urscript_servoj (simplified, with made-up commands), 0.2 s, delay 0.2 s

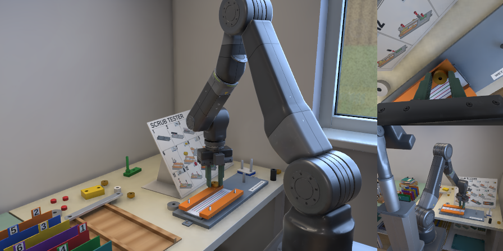R joints 18 41 98 0 41 -163, 458 -201 50, -1 0 -100, -57 -82 0, 32. Torso joints 442. Base. Camera -115 690 508, 59 -77 -24, -80 -61 -1
servoj([0.3203, 0.7161, 1.7158, 0.0001, 0.7161, -2.8521])
rq_move(182)
set_torso([0.442])
set_base([0.000, 0.000, 0.0000])

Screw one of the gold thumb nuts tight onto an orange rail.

servoj([0.3148, 0.7155, 1.7227, -0.0104, 0.7027, -2.8413])
rq_move(210)
set_base([0.000, 0.000, 0.0003])
